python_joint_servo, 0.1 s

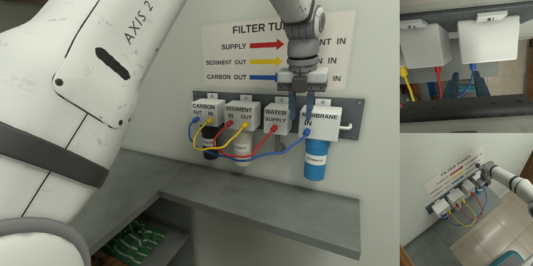R joints 3 38 79 1 55 -10, 713 -28 282, 14 0 -99, 11 -99 1, 29. Torso joints 574. Camera 59 -200 483, 74 58 -35, 60 -80 -6
arm.servo_j([0.046, 0.664, 1.374, 0.011, 0.967, -0.166])
arm.gripper.move(0.029)
torso.move(0.574)

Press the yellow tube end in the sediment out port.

arm.servo_j([-0.038, 0.641, 1.409, -0.052, 0.946, -0.052])
